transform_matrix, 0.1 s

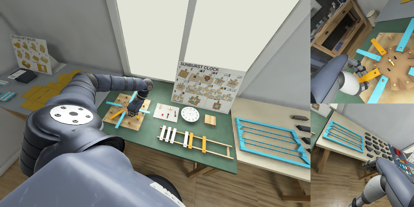R 351 -481 242, 0 0 -100, 100 0 0, 96, tips 15 -12 123, 21 106 124, 4 106 125, -13 107 122, -28 104 102. L 356 429 56, -5 0 -100, 99 -13 -5, 14, tips 15 -31 125, 25 -59 126, 6 -61 125, -10 -43 56, -22 -42 51. Base. Head 39 52. Camera 109 47 705, 48 39 -78, 63 -78 0
right matrix: -0.001 1.000 0.000 0.351 1.000 0.001 0.001 -0.481 0.001 0.000 -1.000 0.242; gripper: 0.096; thumb: 0.015 -0.012 0.123; index: 0.021 0.106 0.124; middle: 0.004 0.106 0.125; ring: -0.013 0.107 0.122; little: -0.028 0.104 0.102
left matrix: 0.127 0.991 -0.053 0.356 0.992 -0.126 0.004 0.429 -0.003 -0.053 -0.999 0.056; gripper: 0.014; thumb: 0.015 -0.031 0.125; index: 0.025 -0.059 0.126; middle: 0.006 -0.061 0.125; ring: -0.010 -0.043 0.056; little: -0.022 -0.042 0.051
base: 0.000 0.000 0.000
head: 0.682 0.899

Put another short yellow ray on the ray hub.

right matrix: -0.001 1.000 0.000 0.351 1.000 0.001 0.000 -0.481 0.000 0.000 -1.000 0.242
left matrix: 0.101 0.994 -0.053 0.355 0.995 -0.101 0.003 0.429 -0.003 -0.053 -0.999 0.052; gripper: 0.000; thumb: 0.016 -0.041 0.122; index: 0.024 -0.054 0.124; middle: 0.006 -0.057 0.123; little: -0.021 -0.041 0.051
